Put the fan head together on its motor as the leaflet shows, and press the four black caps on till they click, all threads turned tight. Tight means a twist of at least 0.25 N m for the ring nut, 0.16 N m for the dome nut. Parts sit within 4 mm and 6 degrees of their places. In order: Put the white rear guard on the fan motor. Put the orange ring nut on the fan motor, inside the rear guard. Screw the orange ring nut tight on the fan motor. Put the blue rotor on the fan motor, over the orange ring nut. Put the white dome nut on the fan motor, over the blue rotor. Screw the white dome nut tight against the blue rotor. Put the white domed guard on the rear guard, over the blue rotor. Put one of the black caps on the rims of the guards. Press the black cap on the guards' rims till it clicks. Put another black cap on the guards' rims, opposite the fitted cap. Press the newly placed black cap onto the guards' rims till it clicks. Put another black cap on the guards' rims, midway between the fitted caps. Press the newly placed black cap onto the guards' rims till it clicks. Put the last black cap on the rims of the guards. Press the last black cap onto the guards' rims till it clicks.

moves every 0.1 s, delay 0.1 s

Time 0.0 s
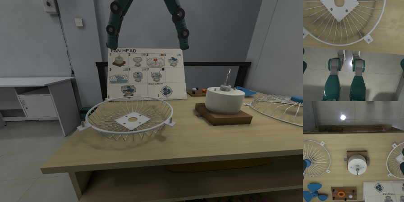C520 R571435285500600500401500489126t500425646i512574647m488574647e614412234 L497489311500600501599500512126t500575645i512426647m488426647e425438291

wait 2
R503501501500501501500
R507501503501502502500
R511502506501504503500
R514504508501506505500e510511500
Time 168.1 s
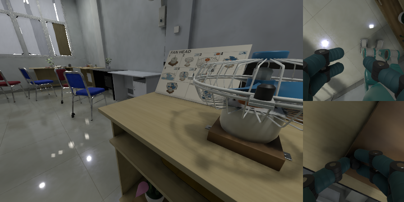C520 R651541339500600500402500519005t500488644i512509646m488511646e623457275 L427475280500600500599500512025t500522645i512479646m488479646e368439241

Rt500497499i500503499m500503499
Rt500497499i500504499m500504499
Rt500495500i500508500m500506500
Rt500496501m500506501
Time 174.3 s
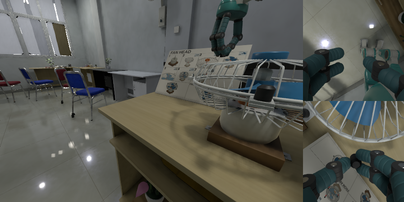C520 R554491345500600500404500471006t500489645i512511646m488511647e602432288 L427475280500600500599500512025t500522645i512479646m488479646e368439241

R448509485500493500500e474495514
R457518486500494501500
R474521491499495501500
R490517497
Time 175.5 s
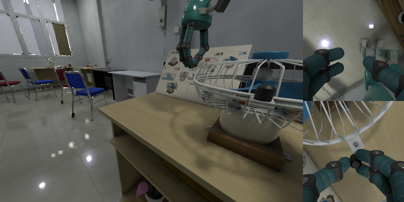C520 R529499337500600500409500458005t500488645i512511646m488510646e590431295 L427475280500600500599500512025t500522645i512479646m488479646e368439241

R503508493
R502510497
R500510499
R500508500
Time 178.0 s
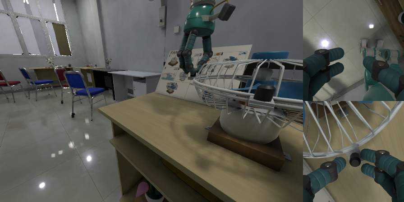C520 R530503334500600500409500459020t500481645i512517646m488518647e592432295 L427475280500600500599500512025t500522645i512479646m488479646e368439241

R490494495
R489498495
R490499496
R494500497
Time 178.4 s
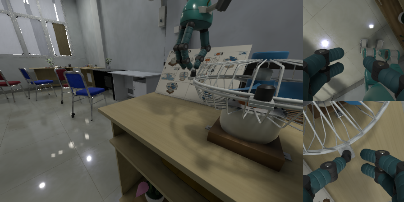C520 R527500332500600500409500459020t500481645i512517646m488518647e590431295 L427475280500600500599500512025t500522645i512479646m488479646e368439241

hold
hold
R500500500
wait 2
R500501500
R500504500
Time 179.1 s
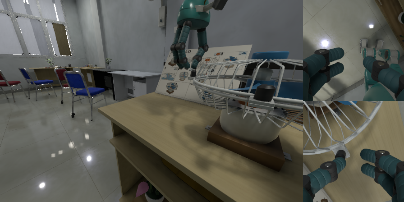C520 R525500331500600500409500459020t500481645i512517646m488518647e589431295 L427475280500600500599500512025t500522645i512479646m488479646e368439241

R501506500
R501508500
R501510500
R501514499
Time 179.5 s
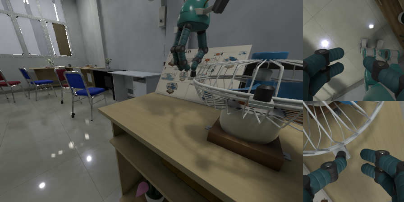C520 R525502331500600500409500459018t500483644i512517646m488518647e589431296 L427475280500600500599500512025t500522645i512479646m488479646e368439241

R502517499t500497502e501503501
R501518499
R501520498t500494504
Rt500493505
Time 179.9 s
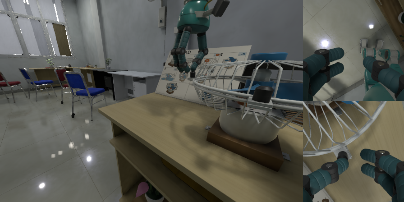C520 R526503332501600502409501459016t500485642i512517646m488518647e589431296 L427475280500600500599500512025t500522645i512479646m488479646e368439241

R501520499t500492505
Rt500491506
hold
Rt500490506
R500516499t500489506
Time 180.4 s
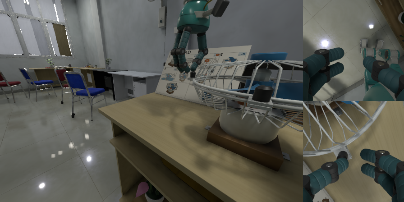C520 R526503332501600502409502459016t500485643i512517646m488518647e589431296 L427475280500600500599500512025t500522645i512479646m488479646e368439241

R500510499t500488506
R502503501t500496502m500499499
R507498504t500500501i500499500m500497499
R512498506t500501500i500498500m500497500
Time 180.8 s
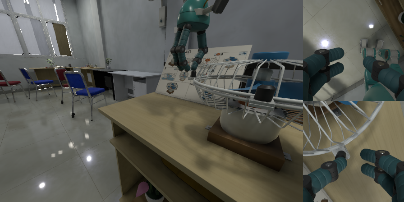C520 R526501331501600500409501458018t500482645i512517646m488517646e589430296 L427475280500600500599500512025t500522645i512479646m488479646e368439241

R513502506t500502499m500498500
R510508505
R505511503t500501500i500500501m500501501
R501510501t500499501
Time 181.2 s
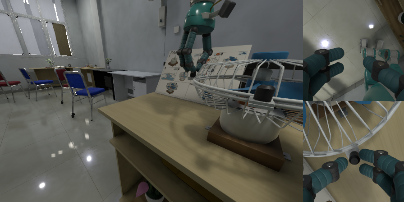C520 R530503334500600500409500459015t500484645i512516646m488515646e592432295 L427475280500600500599500512025t500522645i512479646m488479646e368439241

hold
hold
Rt500505500i500495500m500495500
Rt500506500i500494500m500494500
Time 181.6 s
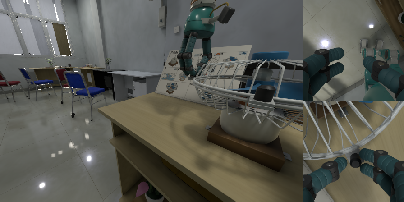C520 R530505334500600500409500459017t500483646i512516647m488516647e592433295 L427475280500600500599500512025t500522645i512479646m488479646e368439241

Rt500506500i500494500m500494500
Rt500506499i500494499m500494499
Rt500503499i500497499m500497499
R500501500t500503498
hold
R500499500
R500498500
R500497500
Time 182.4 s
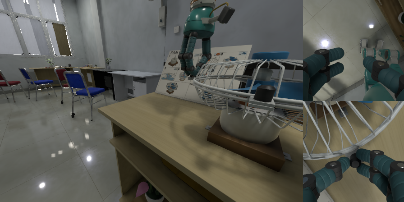C520 R530505334500600500409500459008t500487646i512512647m488512647e592433295 L427475280500600500599500512025t500522645i512479646m488479646e368439241

R500496500
hold
hold
hold
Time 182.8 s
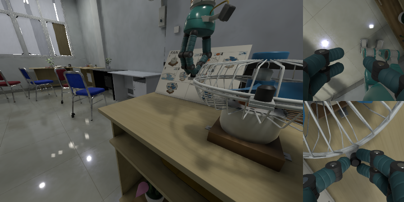C520 R530504333500600500409500459007t500487646i512512647m488512647e592433295 L427475280500600500599500512025t500522645i512479646m488479646e368439241

R500490500t500502499i500498499m500498499
R502480501500501500500t500501500i500499500m500499500
R515470504500507500500t500497500i500503500m500503500
R531467507500515500500t500491501i500509500m500509500
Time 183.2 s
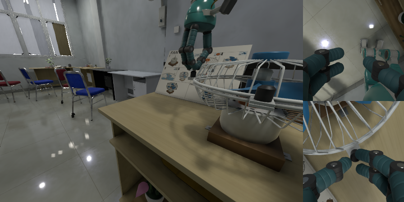C520 R531500334500600500409500459005t500489645i512510647m488510647e593431294 L427475280500600500599500512025t500522645i512479646m488479646e368439241

R547476511500520500500e525495480
R559490514500522500500t500494500e528500479
R563502514500521499500
R563507514500522499500
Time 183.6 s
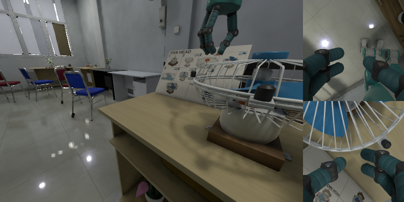C520 R549490338499600500401499484021t500481646i512518647m488518647e602429286 L427475280500600500599500512025t500522645i512479646m488479646e368439241

R563512514500522499500
R562514515500522500500
R562518514500522500500
R560520514500521499500e511509491
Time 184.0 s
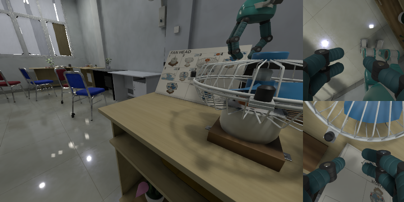C520 R576494344500600500401500517023t500480645i512519647m488519647e612434279 L427475280500600500599500512025t500522645i512479646m488479646e368439241

R560521514501521499500e508508494
R558522514501521499500e505510499
R558525513500522499500e502513504
R557528513500522500500e498513509
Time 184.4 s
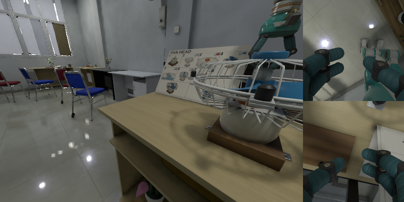C520 R603503350500600500412500548023t500480645i512519647m488519647e616439277 L427475280500600500599500512025t500522645i512479646m488479646e368439241

R556532513500522500500
R552535513501521499500
R544540511501520499500
R536543508501519499500
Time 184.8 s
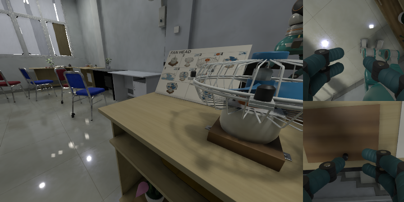C520 R627517355500600500432500573023t500480645i512519647m488519647e614447283 L427475280500600500599500512025t500522645i512479646m488479646e368439241

R521536505500513499500
R508526502500506499500
R501513501
hold
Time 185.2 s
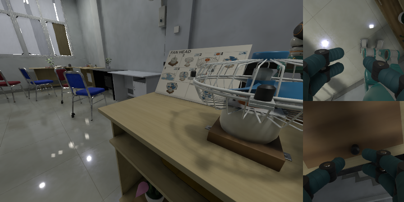C520 R637532357500600499448501585023t500480645i512519647m488519647e610458290 L427475280500600500599500512025t500522645i512479646m488479646e368439241

hold
R499502500500497500500
R499505500500494500500
R499508500500490501500
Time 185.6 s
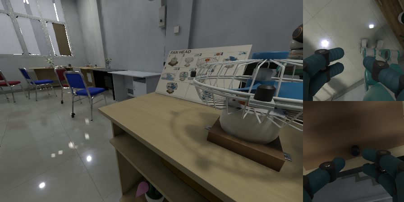C520 R637533358500600500447500584023t500480645i512519647m488519647e610459290 L427475280500600500599500512025t500522645i512479646m488479646e368439241

R499510500500487501500
R499512500500489500500
R499513499500493500500
R499511500
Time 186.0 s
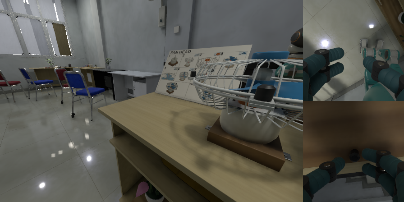C520 R636537358500600500434500575023t500480645i512519647m488519647e610461290 L427475280500600500599500512025t500522645i512479646m488479646e368439241

R500509500501499500500
hold
R501501500500500500500
hold
